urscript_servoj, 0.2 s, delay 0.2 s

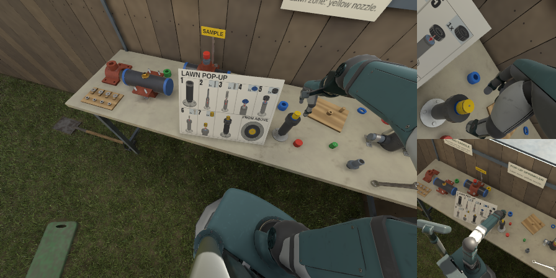R joints -12 -2 116 33 -16, 511 100 218, -2 -17 -98, 91 41 -9, 35, tips 15 12 124, 15 81 126, 6 43 70. Torso joints 545. Base. Camera -4 207 658, 41 25 -88, 53 -85 0
servoj([-0.2067, -0.0278, 2.0258, 0.5694, -0.2769])
rq_move(163)
set_thumb([0.015, 0.012, 0.124])
set_index([0.015, 0.081, 0.126])
set_middle([0.006, 0.043, 0.070])
set_torso([0.545])
set_base([0.000, 0.000, 0.0000])

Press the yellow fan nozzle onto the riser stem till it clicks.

servoj([-0.2065, -0.1832, 2.0745, 0.6791, -0.2769])
rq_move(166)
set_thumb([0.015, 0.013, 0.124])
set_middle([0.006, 0.043, 0.074])
set_base([0.000, 0.000, -0.0003])
